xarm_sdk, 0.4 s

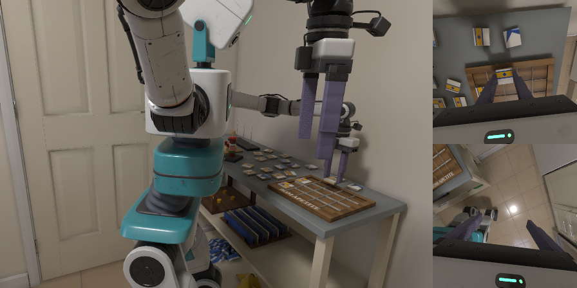R 312 -311 318, 0 0 -100, 0 -100 0, 128. L 552 217 55, 0 1 -100, 61 -79 -1, 44. Base. Camera 177 -799 433, -8 96 -26, 100 9 4
right.set_servo_cartesian([312.1, -310.9, 318.3, 180.0, 0.0, 0.0])
right.set_gripper_position(850)
left.set_servo_cartesian([551.9, 217.3, 55.0, -179.7, -0.2, 37.5])
left.set_gripper_position(292)
base.move(0.0, 0.0, 0.0)

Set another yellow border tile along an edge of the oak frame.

right.set_servo_cartesian([312.1, -310.6, 318.4, 180.0, 0.0, 0.0])
left.set_servo_cartesian([551.7, 198.9, 47.6, -180.1, 0.2, 36.0])
left.set_gripper_position(253)
